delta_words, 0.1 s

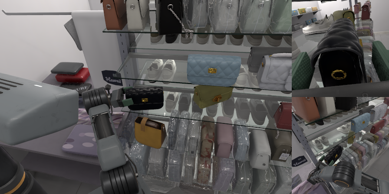R -145 690 845, 99 -16 2, 2 0 -100, 94. Camera 781, -6 64 76, 100 9 0

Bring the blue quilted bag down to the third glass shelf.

R left 28 up 5 ccw 1 tipleft 2
